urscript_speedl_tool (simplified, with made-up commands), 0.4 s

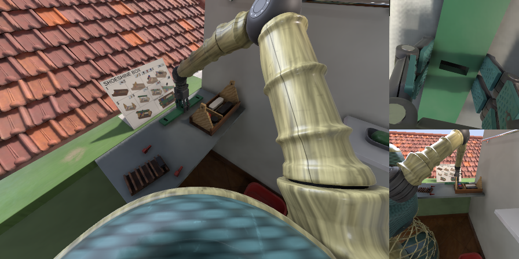R -81 572 701, 0 100 0, 76 0 -65, 58. Base. Camera 609, 0 76 66, 100 0 0

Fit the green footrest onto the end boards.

speedl(in_tool([0.026, 0.041, -0.222, 0.00, 0.00, 0.00]), a=5)
rq_move(144)
set_base([0.000, 0.000, 0.000])
